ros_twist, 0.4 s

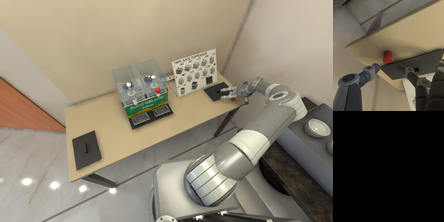R 668 -529 66, 47 -4 -88, 18 98 4, 45, tips 0 -35 176, 30 125 157, 0 33 178, -30 124 157. Base. Camera 11 146 921, 56 -8 -82, -15 -99 0

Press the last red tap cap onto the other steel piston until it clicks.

twist: {linear: {x: 0.002, y: -0.001, z: -0.073}, angular: {x: 0.00, y: -0.02, z: 0.00}}
gripper: {position: 0.045}
thumb: {thumb_x: 0.000, thumb_y: 0.000, thumb_z: 0.000}
index: {index_x: 0.000, index_y: 0.000, index_z: 0.000}
middle: {middle_x: 0.000, middle_y: 0.000, middle_z: 0.000}
ring: {ring_x: 0.000, ring_y: 0.000, ring_z: 0.000}
cmd_vel: {linear: {x: 0.000, y: 0.000}, angular: {z: 0.000}}
